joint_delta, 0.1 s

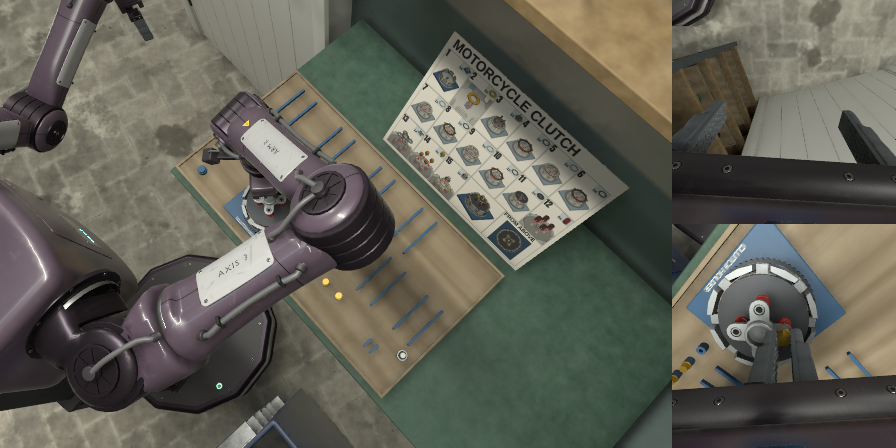R joints 111 25 -129 113 -55 6 -138, 412 -108 111, 0 0 -100, 75 67 0, 11. L joints 26 12 8 86 17 -114 -58, 545 370 126, 0 1 -100, 50 87 0, 110. Torso joints 828. Base. Camera 221 -412 1056, 21 15 -97, 60 -80 1

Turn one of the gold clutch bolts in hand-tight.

R497503503500496498523489 B500500500
